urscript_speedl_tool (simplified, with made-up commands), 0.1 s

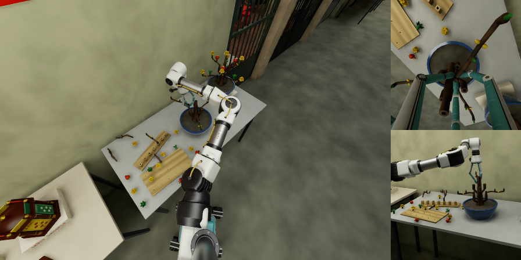R -51 801 715, 16 99 -2, 32 -3 95, 9, tips 0 -10 199, 10 6 199, -10 6 199. Base. Head -83 58. Camera 1054, 0 85 53, 100 0 0

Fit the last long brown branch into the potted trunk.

speedl(in_tool([0.000, 0.000, 0.000, 0.00, 0.00, 0.00]), a=5)
rq_move(255)
set_thumb([0.000, 0.000, 0.000])
set_index([0.000, 0.000, 0.000])
set_middle([0.000, 0.000, 0.000])
set_base([0.000, 0.000, 0.00])
set_head([0.00, 0.00])
